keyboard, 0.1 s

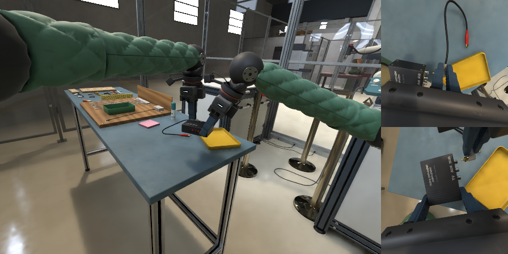R 66 209 519, -39 90 18, 42 0 91, 65. L 18 208 620, 5 100 -2, 42 -1 91, 8. Camera 323, 2 37 93, 100 -5 0

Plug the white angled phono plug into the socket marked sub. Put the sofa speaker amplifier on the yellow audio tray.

R> x10 L> s2 x8
